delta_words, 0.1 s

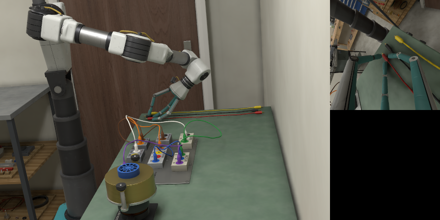R -125 648 1895, -77 64 2, 64 77 -2, 22, tips 0 -17 199, 15 8 199, -15 9 199. Base. Camera 664, -3 31 95, 99 11 0

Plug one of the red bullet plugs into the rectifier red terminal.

R left 1 down 5 tipaway 0 open 1t500500500i500501500m500500500 B500500500
